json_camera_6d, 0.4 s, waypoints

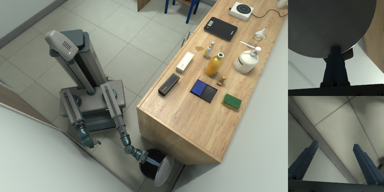R -442 443 1404, 0 42 91, 96 -25 11, 80. L 101 480 1081, 88 33 -34, 40 -91 14, 0. Camera 1745, 0 -42 -91
{"right": {"position": [-0.442, 0.443, 1.404], "rotation": [-0.277, -0.873, 0.401, 0.961, -0.252, 0.113], "gripper": 0.080}, "left": {"position": [0.101, 0.480, 1.081], "rotation": [0.260, 0.263, 0.929, 0.400, -0.905, 0.144], "gripper": 0.000}}

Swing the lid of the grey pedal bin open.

{"right": {"position": [-0.442, 0.443, 1.404], "rotation": [-0.277, -0.873, 0.401, 0.961, -0.252, 0.113], "gripper": 0.080}, "left": {"position": [0.172, 0.509, 1.045], "rotation": [0.375, 0.199, 0.905, 0.362, -0.930, 0.055], "gripper": 0.000}}
